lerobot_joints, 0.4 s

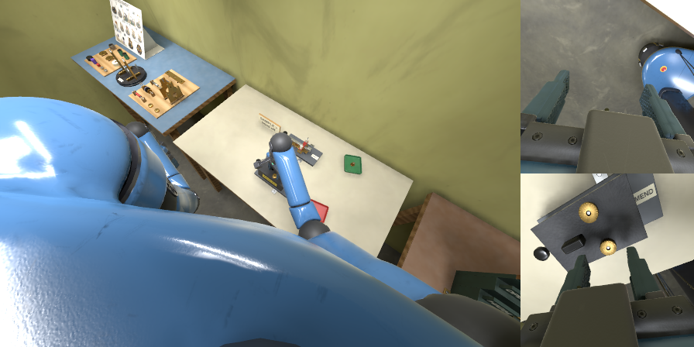R joints -40 20 90 0 -110 74, 440 91 137, 0 0 -100, -55 -83 0, 50. L joints 60 15 95 0 -110 -60, 300 596 123, 0 0 -100, 0 -100 0, 94. Torso joints 801. Base. Camera 87 23 855, 40 16 -90, 38 -93 0
{"right_j1.pos": -40.5, "right_j2.pos": 20.2, "right_j3.pos": 89.6, "right_j4.pos": -0.1, "right_j5.pos": -109.6, "right_j6.pos": 74.1, "right_grip.pos": 53, "left_j1.pos": 60.0, "left_j2.pos": 14.8, "left_j3.pos": 95.0, "left_j4.pos": 0.0, "left_j5.pos": -109.7, "left_j6.pos": -59.9, "left_grip.pos": 100, "t1.pos": 801.2, "forward.pos": 0.0, "left.pos": 0.0, "turn_left.pos": 0.0}

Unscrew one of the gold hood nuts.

{"right_j1.pos": -40.4, "right_j2.pos": 19.6, "right_j3.pos": 88.6, "right_j4.pos": -0.1, "right_j5.pos": -108.0, "right_j6.pos": 74.0, "right_grip.pos": 37, "left_j1.pos": 60.0, "left_j2.pos": 14.7, "left_j3.pos": 95.1, "left_j4.pos": 0.0, "left_j5.pos": -109.8, "left_j6.pos": -59.9, "left_grip.pos": 100, "t1.pos": 801.1, "forward.pos": 0.0, "left.pos": 0.0, "turn_left.pos": 0.0}
